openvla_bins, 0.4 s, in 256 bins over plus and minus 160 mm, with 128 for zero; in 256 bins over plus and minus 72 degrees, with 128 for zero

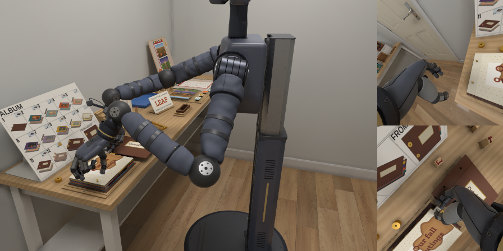R -347 100 1259, -16 94 -31, 18 34 92, 14, tips 15 32 124, 24 62 125, 6 59 124, -10 40 66, -22 39 60. L -310 152 950, 1 91 40, 90 -18 39, 49, tips 15 -15 125, 23 -79 126, 6 -79 125, -10 -40 66, -21 -39 60. Base. Camera 1436, -1 -92 -40

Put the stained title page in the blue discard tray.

126 128 120 123 128 129 44 128 128 128 128 128 128 129 130 128 128 128 128 128 128 128 128 128 128 128 128 128 129 128 128 128 128 128 128 128 128 128 128 128 128 128 128 128 128 128 128
